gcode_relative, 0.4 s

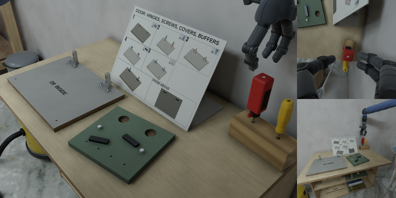R 682 -626 274, 0 1 -100, 87 -49 -1, 60, tips 0 -42 167, 15 40 169, -15 40 169. Base. Camera -70 -589 662, 76 28 -59, 33 -94 -1

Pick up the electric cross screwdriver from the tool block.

G91 G1 X1.5 Y-9.3 Z2.3 A-0.1 B0.2 C-3.2 S60.1
